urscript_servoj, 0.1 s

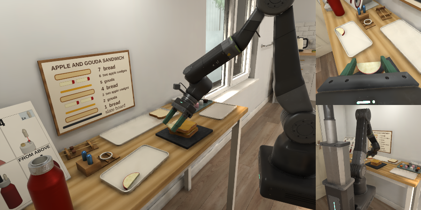R joints 0 24 101 61 37 88, 533 90 935, 48 53 -69, 74 -67 0, 73. Torso joints 390. Base. Camera 247 775 1294, 42 -85 -34, -91 -42 -7
servoj([-0.0075, 0.4216, 1.7563, 1.0665, 0.6517, 1.5338])
rq_move(86)
set_torso([0.390])
set_base([0.000, 0.000, 0.0000])

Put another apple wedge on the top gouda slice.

servoj([0.0693, 0.3412, 1.8425, 1.0582, 0.5542, 1.6180])
rq_move(97)
